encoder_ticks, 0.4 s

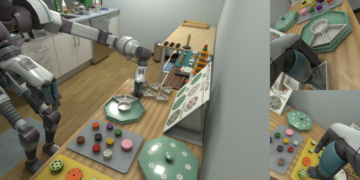R joints 103 68 -58 130 -116 86 -123, 636 -274 284, 0 0 -100, 100 0 0, 28, tips 21 25 153, 22 91 155, 9 54 93. L joints 80 54 -53 91 92 -66 -44, 750 293 26, -2 2 -100, -38 92 2, 10, tips 21 -43 154, 34 -74 155, 9 -74 155. Torso joints 401. Base. Camera 1071 -577 647, -31 78 -55, 92 39 5
3216,2826,1388,3524,725,3031,646,28,21,25,153,22,91,155,9,54,93,2953,2665,1450,3078,3096,1297,1548,10,21,-43,154,34,-74,155,9,-74,155,401,0,0,2048

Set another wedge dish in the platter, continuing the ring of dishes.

3216,2826,1388,3524,725,3031,646,28,21,24,153,21,91,155,8,55,93,2952,2666,1450,3079,3095,1298,1548,0,21,-52,154,34,-66,155,10,-64,155,401,0,0,2048
